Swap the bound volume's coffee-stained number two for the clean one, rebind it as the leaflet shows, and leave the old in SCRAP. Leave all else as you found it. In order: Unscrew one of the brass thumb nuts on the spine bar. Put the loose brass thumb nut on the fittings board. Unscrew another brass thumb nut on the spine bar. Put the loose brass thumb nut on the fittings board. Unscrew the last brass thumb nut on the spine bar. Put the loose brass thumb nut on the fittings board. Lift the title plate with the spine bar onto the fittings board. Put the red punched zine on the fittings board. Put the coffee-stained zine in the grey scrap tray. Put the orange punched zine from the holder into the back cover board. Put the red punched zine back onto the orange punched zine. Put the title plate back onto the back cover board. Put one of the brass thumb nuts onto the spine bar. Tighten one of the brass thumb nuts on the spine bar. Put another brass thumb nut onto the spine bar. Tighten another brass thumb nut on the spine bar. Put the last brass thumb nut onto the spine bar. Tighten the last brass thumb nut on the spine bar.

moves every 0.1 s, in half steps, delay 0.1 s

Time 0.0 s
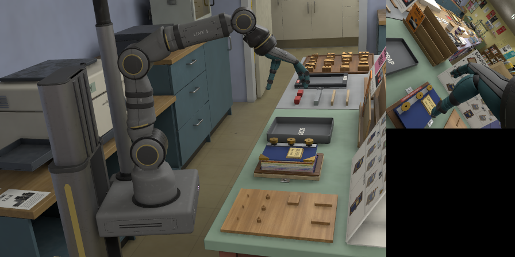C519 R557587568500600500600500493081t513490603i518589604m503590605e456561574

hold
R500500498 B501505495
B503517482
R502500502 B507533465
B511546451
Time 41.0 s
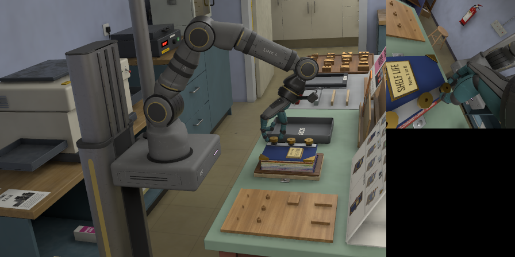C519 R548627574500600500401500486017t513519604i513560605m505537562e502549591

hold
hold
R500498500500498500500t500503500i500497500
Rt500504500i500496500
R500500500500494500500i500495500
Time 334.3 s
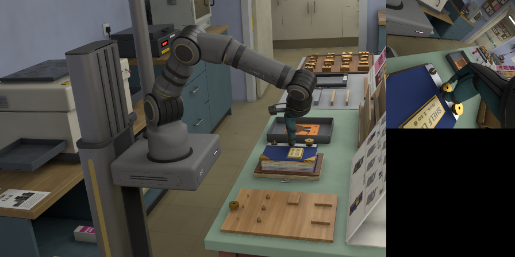C519 R560628570500600500511500599010t512523604i513554605m505537557e493552571

R498500498500658500500
R498500498500656500500t502514496i502489497m500500498
R498500498500652500500
R496500498500644500500
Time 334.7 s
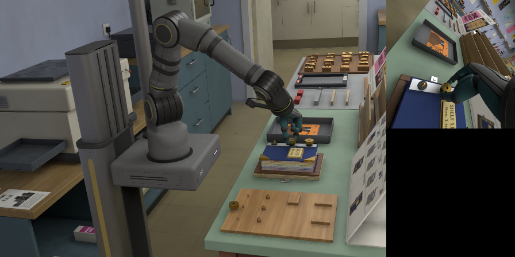C519 R560628570499600500581501558011t512522604i513554605m505537555e481542585

R496500498500624498500m500501498
R498500500498602498500
R500500500498582498500
R500498500498572498500t502511497i502486496
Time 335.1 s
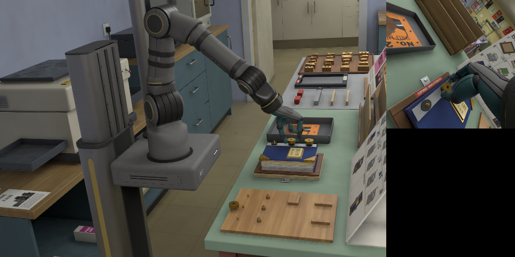C519 R559628570499600501600501491010t512524604i513555605m505538553e475539599

R502498502500570498500
R502498502500572498500e510504548
R502498500500578498500
R502498498498582500500
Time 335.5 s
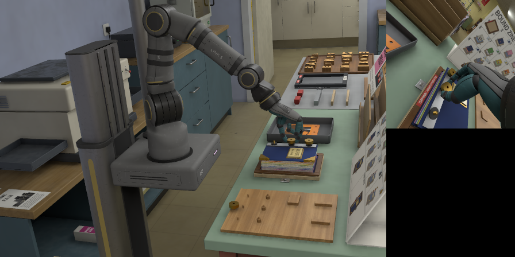C519 R559628570500600501589501454010t512524604i513555605m505538552e474539604

R502500498498584500500
R502500498498582502500
R502500500500580500500
R500500500500578500500
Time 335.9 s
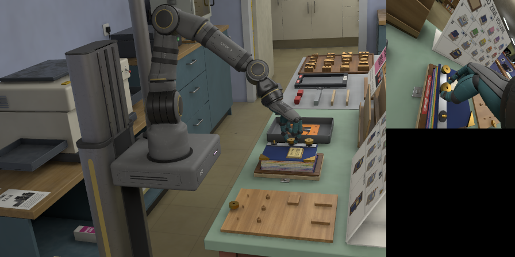C519 R559628570500600500561500420011t512523604i514554605m505538552e480541617

R500500500500578500500
R500500500500578500500
R500500500500578500500
R502500500500576500500
